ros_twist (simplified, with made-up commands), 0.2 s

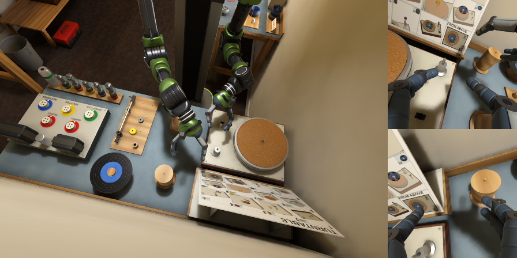R 663 112 191, 67 13 -73, -5 -97 -22, 98, tips 0 -58 145, 12 57 147, -12 57 147. L 504 209 178, 83 1 -56, 16 -96 23, 60, tips 0 32 146, 12 -32 147, -12 -57 147. Base. Camera 862 110 889, -41 0 -91, -19 98 9

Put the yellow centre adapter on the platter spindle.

right_twist: {linear: {x: 0.068, y: -0.208, z: -0.001}, angular: {x: -0.04, y: 0.02, z: -0.30}}
right_gripper: {position: 0.097}
right_thumb: {thumb_x: 0.000, thumb_y: 0.000, thumb_z: 0.000}
right_index: {index_x: 0.000, index_y: 0.000, index_z: 0.000}
right_middle: {middle_x: 0.000, middle_y: 0.000, middle_z: 0.000}
left_twist: {linear: {x: 0.030, y: -0.231, z: -0.025}, angular: {x: 0.22, y: -0.07, z: -0.47}}
left_gripper: {position: 0.054}
left_thumb: {thumb_x: 0.000, thumb_y: 0.000, thumb_z: 0.000}
left_index: {index_x: 0.000, index_y: 0.000, index_z: 0.000}
left_middle: {middle_x: 0.000, middle_y: 0.040, middle_z: 0.001}
cmd_vel: {linear: {x: 0.000, y: 0.000}, angular: {z: 0.00}}
